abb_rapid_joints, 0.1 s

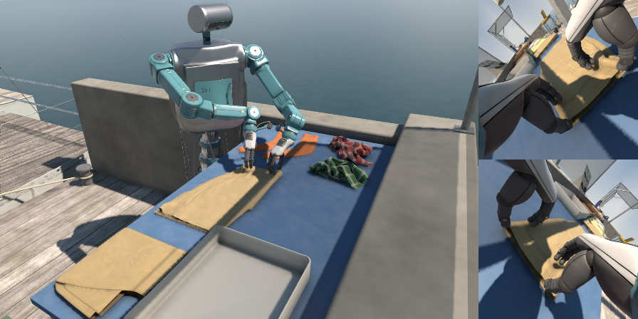R joints 71 -8 -98 72 31 -99 119, 486 44 41, 6 -5 -100, 83 -55 8, 45, tips 15 17 124, 21 76 125, 4 77 125. L joints 48 19 -34 67 62 -64 -43, 583 123 41, 4 -7 -100, -50 86 -8, 45, tips 15 -17 125, 21 -77 125, 4 -77 125. Torso joints 323. Base. Camera 1732 -482 752, -83 31 -46, 37 93 -3
T_ROB_R: MoveAbsJ [71.4,-8.3,-98.4,71.9,31.2,-99.0,118.6], vmax, fine, tool0;
T_ROB_R: g_MoveTo 44.7;
T_ROB_R: Set_thumb [14.8,16.9,124.3];
T_ROB_R: Set_index [21.3,76.4,125.2];
T_ROB_R: Set_middle [4.1,76.9,125.4];
T_ROB_L: MoveAbsJ [48.0,18.7,-34.2,67.4,62.0,-64.3,-42.6], vmax, fine, tool0;
T_ROB_L: g_MoveTo 44.6;
T_ROB_L: Set_thumb [14.7,-17.2,124.7];
T_ROB_L: Set_index [21.0,-76.8,125.2];
T_ROB_L: Set_middle [4.1,-76.8,125.4];
Set_torso [323.1];
Set_base [0.0,0.0,0.0];

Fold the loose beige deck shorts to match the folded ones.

T_ROB_R: MoveAbsJ [67.1,-8.7,-96.6,69.1,25.7,-97.8,116.9], vmax, fine, tool0;
T_ROB_R: g_MoveTo 45.0;
T_ROB_R: Set_thumb [15.0,17.4,124.3];
T_ROB_R: Set_index [21.3,76.2,125.2];
T_ROB_R: Set_middle [4.2,76.2,125.3];
T_ROB_L: MoveAbsJ [47.4,17.6,-34.2,64.0,62.4,-61.9,-45.6], vmax, fine, tool0;
T_ROB_L: g_MoveTo 44.2;
T_ROB_L: Set_thumb [14.8,-17.3,124.7];
T_ROB_L: Set_index [21.0,-76.9,125.2];
T_ROB_L: Set_middle [4.1,-76.9,125.3];
Set_torso [324.0];
Set_base [0.0,-0.1,0.0];
